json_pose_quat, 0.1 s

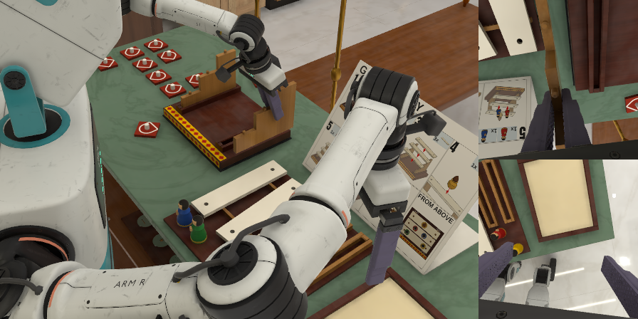R 507 -176 330, 0 0 -100, 0 -100 0, 128. L 553 397 149, 32 13 -94, -38 92 0, 12. Base. Camera 205 -691 981, 17 74 -65, 97 -23 0
{"right": {"position": [0.507, -0.176, 0.330], "rotation": [0.000, -1.000, 0.000, 0.000], "gripper": 0.128}, "left": {"position": [0.553, 0.397, 0.149], "rotation": [0.172, -0.191, 0.966, 0.032], "gripper": 0.012}, "base": [0.000, 0.000, 0.000]}

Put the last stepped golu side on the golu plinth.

{"right": {"position": [0.507, -0.176, 0.331]}, "left": {"position": [0.543, 0.452, 0.145], "rotation": [0.172, -0.191, 0.966, 0.033], "gripper": 0.000}}
